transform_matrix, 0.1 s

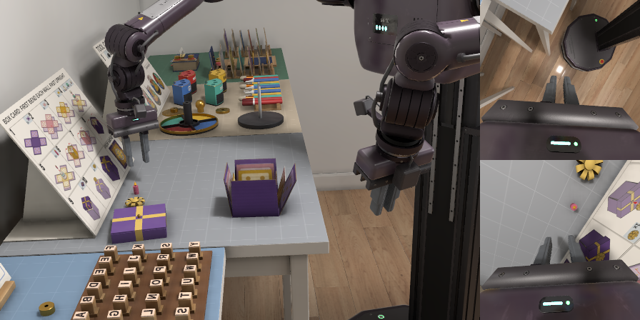R 503 -475 64, 0 -1 -100, 99 -14 0, 30. L 400 177 131, -16 -31 -94, -96 29 6, 12. Base. Camera 1100 723 568, -56 -74 -37, -78 62 -6
right matrix: 0.141 0.990 -0.003 0.503 0.990 -0.141 -0.007 -0.475 -0.008 -0.002 -1.000 0.064; gripper: 0.030
left matrix: -0.247 -0.956 -0.156 0.400 -0.905 0.286 -0.315 0.177 0.345 0.064 -0.936 0.131; gripper: 0.012
base: 0.000 0.000 0.000

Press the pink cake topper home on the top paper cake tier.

right matrix: 0.141 0.990 -0.003 0.504 0.990 -0.141 -0.008 -0.475 -0.009 -0.002 -1.000 0.064
left matrix: -0.247 -0.956 -0.157 0.401 -0.906 0.286 -0.313 0.177 0.344 0.065 -0.937 0.131
base: 0.000 0.001 0.067
